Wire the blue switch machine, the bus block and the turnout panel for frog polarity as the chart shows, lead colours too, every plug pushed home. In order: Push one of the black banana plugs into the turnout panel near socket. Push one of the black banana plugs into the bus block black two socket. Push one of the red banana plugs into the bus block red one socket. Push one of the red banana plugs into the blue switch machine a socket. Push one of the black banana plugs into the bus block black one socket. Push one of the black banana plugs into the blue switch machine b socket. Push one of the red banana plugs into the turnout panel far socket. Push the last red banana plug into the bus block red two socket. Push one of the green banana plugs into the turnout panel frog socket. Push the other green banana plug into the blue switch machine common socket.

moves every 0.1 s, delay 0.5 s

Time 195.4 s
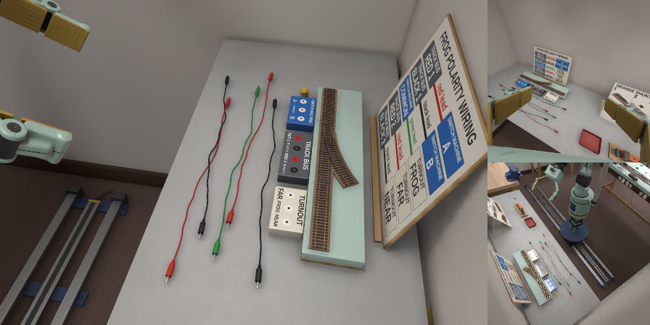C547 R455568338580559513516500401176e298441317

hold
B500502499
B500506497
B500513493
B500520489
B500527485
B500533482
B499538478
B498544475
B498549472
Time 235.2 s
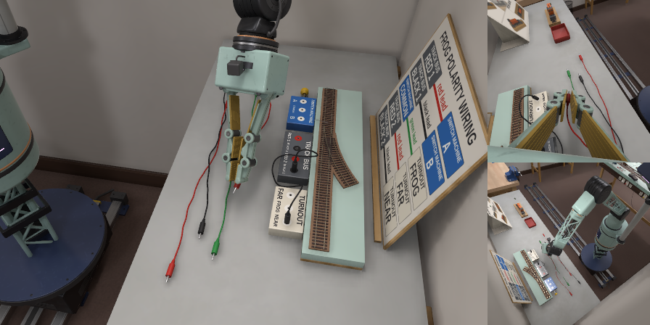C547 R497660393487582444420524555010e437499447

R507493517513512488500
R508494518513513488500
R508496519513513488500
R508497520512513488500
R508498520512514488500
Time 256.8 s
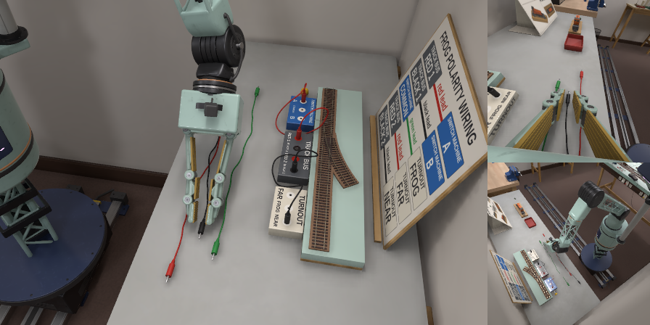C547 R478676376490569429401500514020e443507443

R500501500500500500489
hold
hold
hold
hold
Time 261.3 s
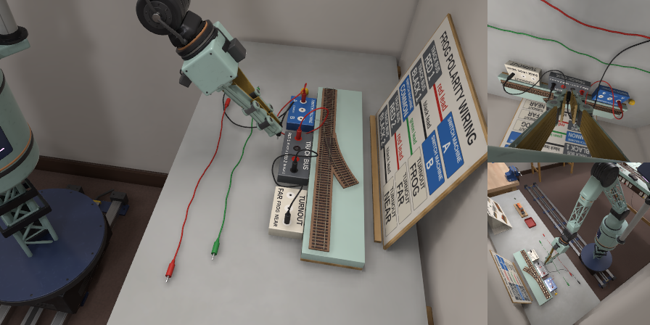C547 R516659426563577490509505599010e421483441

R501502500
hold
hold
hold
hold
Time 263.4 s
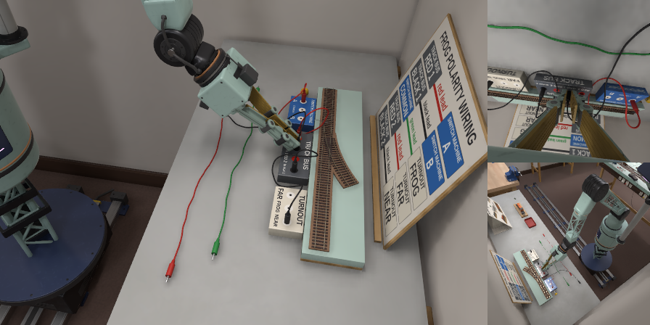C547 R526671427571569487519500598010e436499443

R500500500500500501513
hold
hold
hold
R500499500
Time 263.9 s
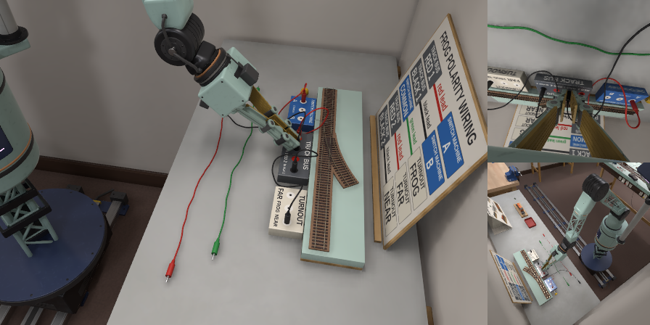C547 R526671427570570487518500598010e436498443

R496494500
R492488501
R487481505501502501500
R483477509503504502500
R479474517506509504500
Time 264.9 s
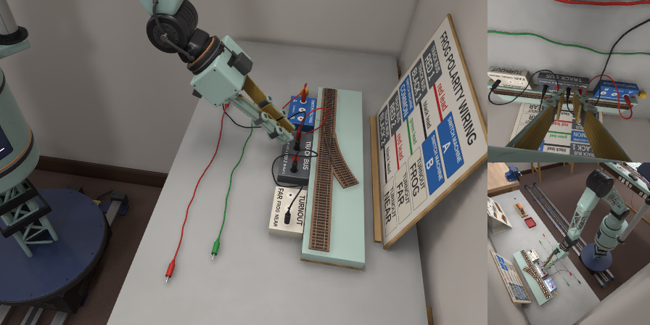C547 R521664429569572487521498598024e429491445

R484493531515510510500
R485494531516507512500
R485497531516504514500
R488497532516502515500
R489497531516502514500
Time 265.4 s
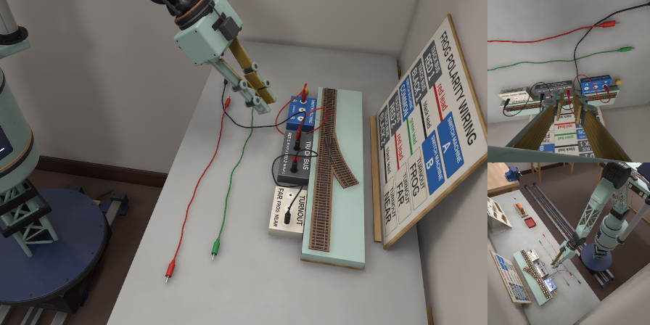C547 R510654443557581486544484588024e415477457

R491497529516505512500
R491501527516508511500
R491503525516510510500
R492504523516511509500
R492504523516512509500
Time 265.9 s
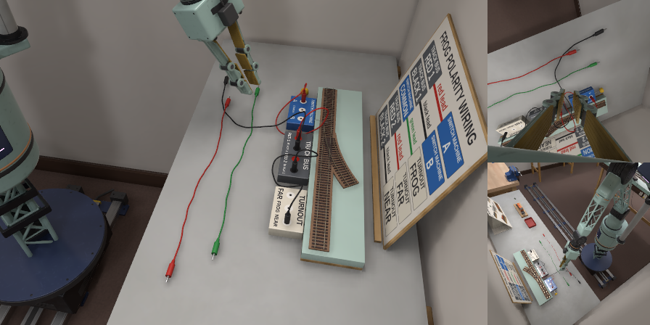C547 R501652459539592501560474576024e409472458

R492506523516511509500
R492507522516511510500
R492508520516511510500
R493509520516511510500
R493510519515511509500
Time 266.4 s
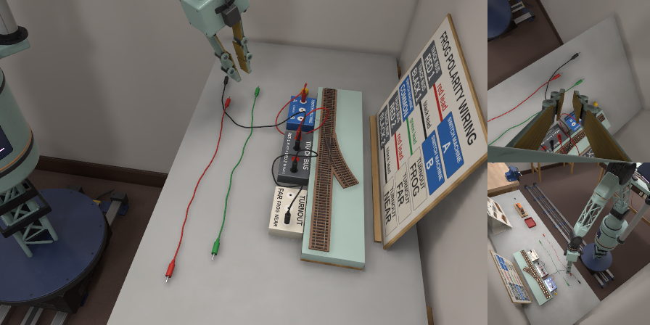C547 R496652472524595520575469558024e411473457

R494511519515511510500
R493512518515511510500
R494514517515511510500
R494515516515511510500
R495516515515511510500
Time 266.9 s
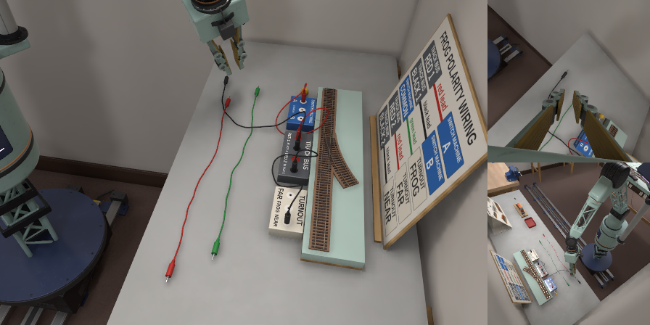C547 R492656483515591540590471532024e417479453

R496517513514510510500
R497517511512509509500
R498516508510508507500
R498514506508506505500
R499511504505503503500
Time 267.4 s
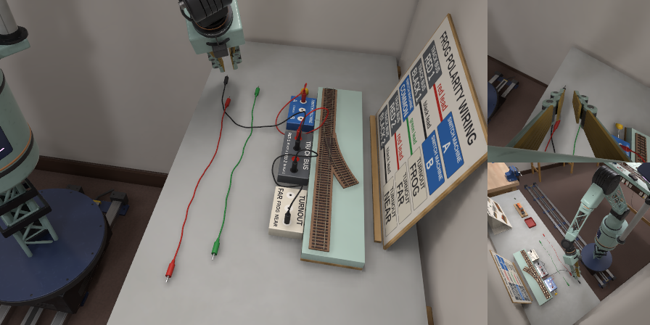C547 R488662493510581557598483507024e427488449

R500510503502501502500
R500507502
hold
hold
R500500499
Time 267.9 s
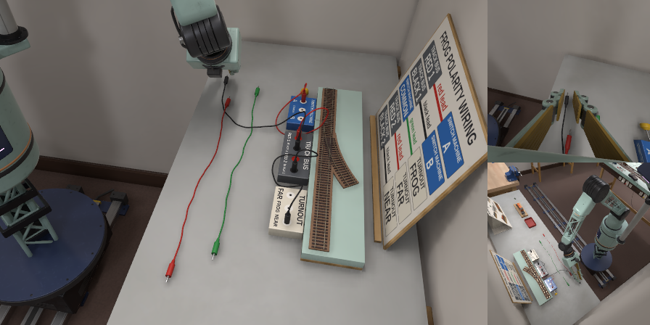C547 R487670498508571570599498490024e437500444

hold
R500501500
hold
hold
R499506500500500500494
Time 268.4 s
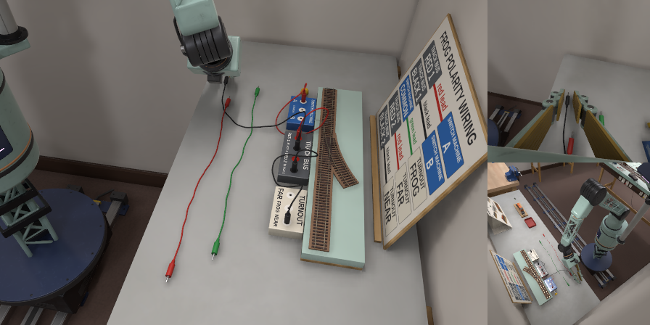C547 R487673499508570571599500489024e440503443

R499512500
R500513500
R500509500
R499506500500500500500
R500504500
hold
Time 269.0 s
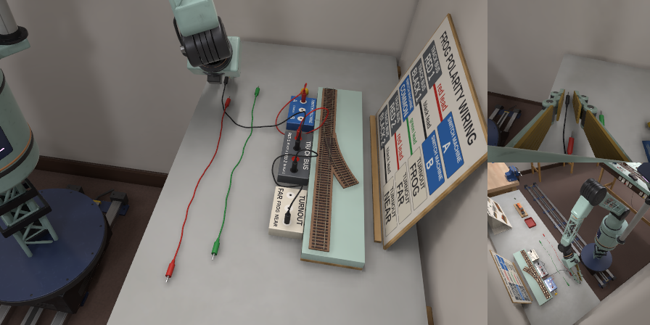C547 R487674499508570571599500489022e440504443

R500501500
R500501500500500500491
R500501500500500500491
R500501500500500500492
R500501500500500500494
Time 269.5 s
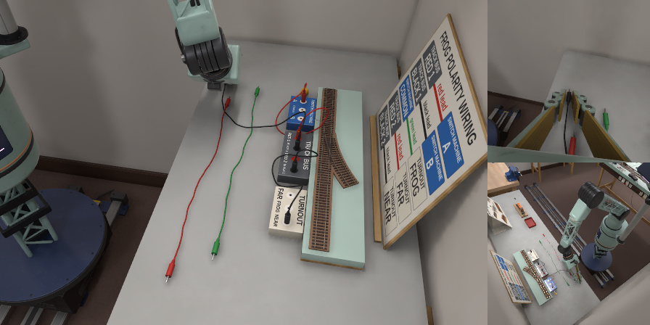C547 R487678499508569572599500489018e443507443

R500501500500500500494
R500501500500500500494
hold
hold
hold
hold
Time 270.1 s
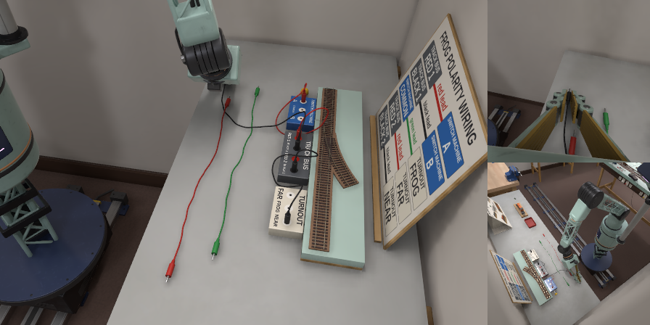C547 R487678499508569572599500489011e443508443

R500495500
R500489500499500500500
R500481499497498497500
R501479498494495494500
R503478496491491492500
R505479495489489490500
R506482493488488490500
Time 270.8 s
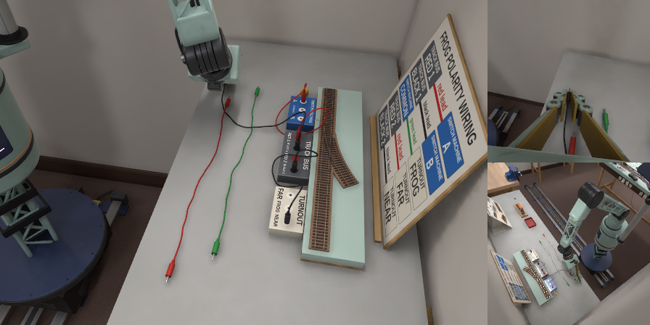C547 R487677498508569572599500489010e443507442

R506483492487489489500
R506485491487489489500
R506486491487488489500
R507488489487488490500
R508489489486489490500
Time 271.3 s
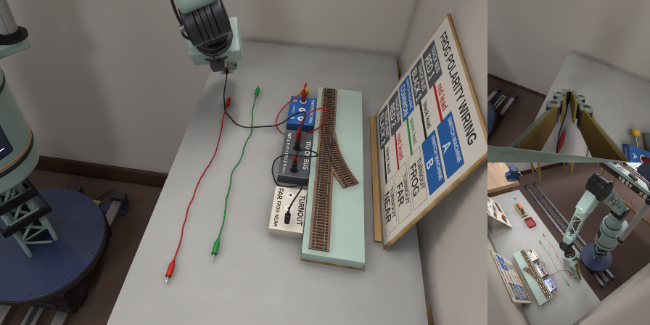C547 R488667497509577564599486503010e434495447

R508490489486489490500
R508491488486489489500
R509492487486488490500
R509492487486488490500
R510493487486488490500
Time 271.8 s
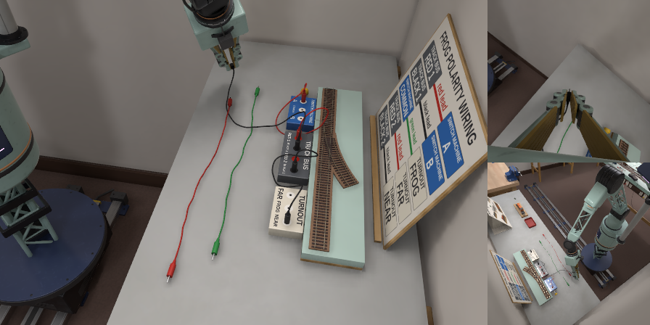C547 R491660491513587548592471528010e423484453

R510495486486489490500
R510495486486489491500
R511496486486489491500
R511497485485490490500
R512499483485492489500
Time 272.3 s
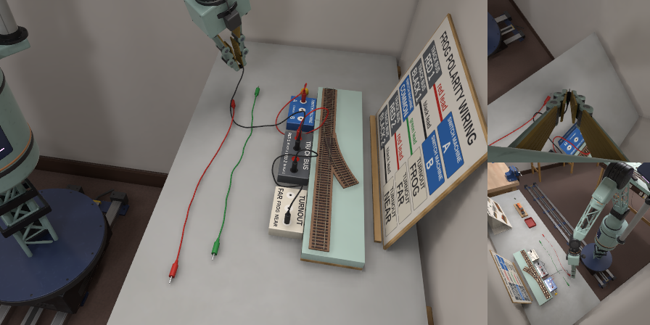C547 R496655485521593531577465554010e415477459

R513499482484495487500
R515501481484498486500
R516504481483498486500
R517507480484496487500
R518509480484492489500
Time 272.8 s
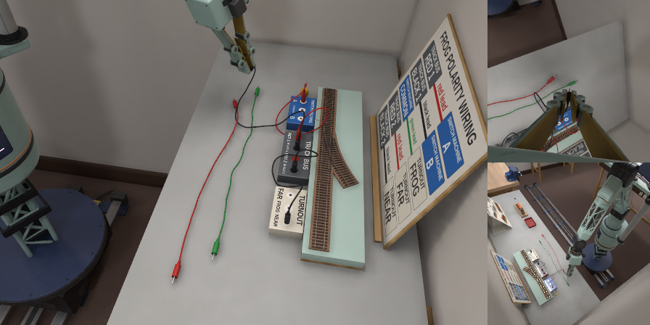C547 R501653477532594514558469575010e411474463

R521509480485490491500
R524511479485489492500
R526514479486488493500
R528517481487489493500
R528519484489490493500
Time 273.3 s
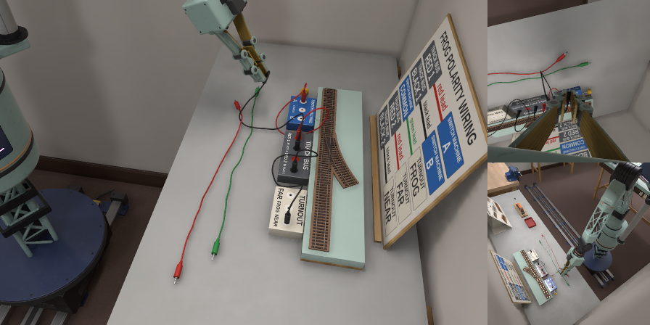C547 R510653468551586494545479587010e412475468

R525519489492493494500
R520516492495496496500
R513512495
R509508496499500499500
R505505498
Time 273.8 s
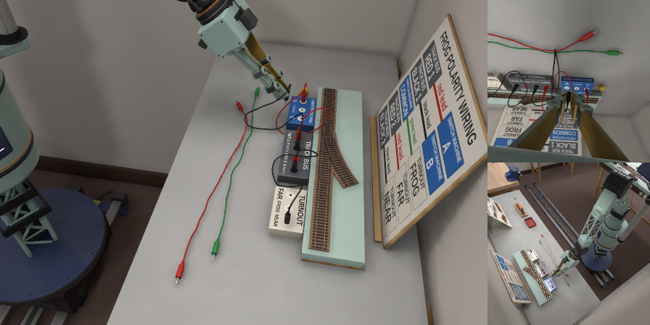C547 R523659458563577487524497597010e423484467

hold
R499502500
hold
hold
hold
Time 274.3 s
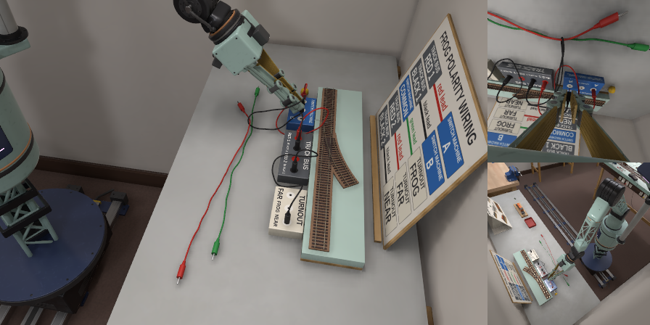C547 R532666455567573485519503598010e433494465

hold
R500502500
R499504500501499499500
R500506500
R500506500
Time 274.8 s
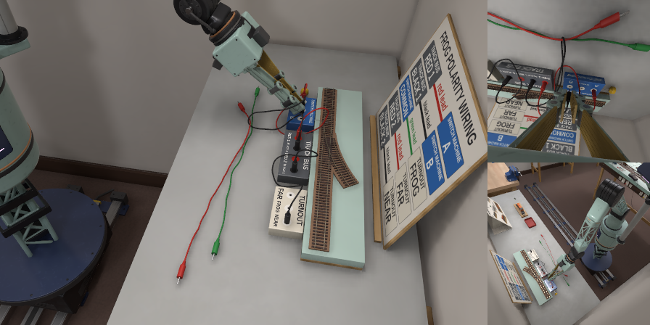C547 R532666455567573485519503598010e433494465

R500507500
R500507500
R500510500
R500511500
R500511500
R500511500
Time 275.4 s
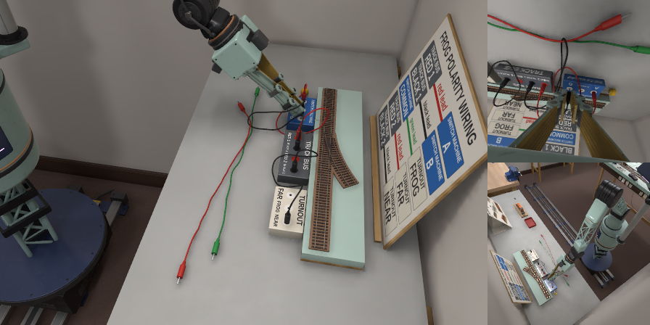C547 R532668455568572486518502598010e435496464

R500506500
R500500500
R500499500
hold
hold
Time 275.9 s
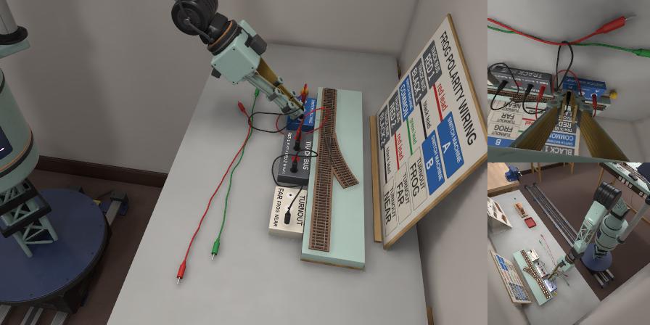C547 R531671455569571486518501598010e437499465

R500499500500500499513
R500499500
hold
hold
R500499500
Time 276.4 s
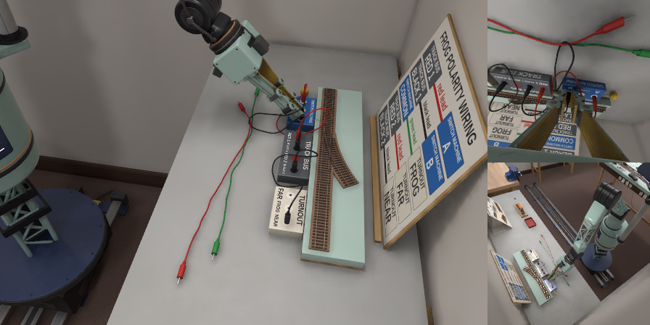C547 R532671455568572487518501598010e437498464

R496494501
R491487501499500501500
R486480499499498501500
R483477494499495503500
R476476482497491506500
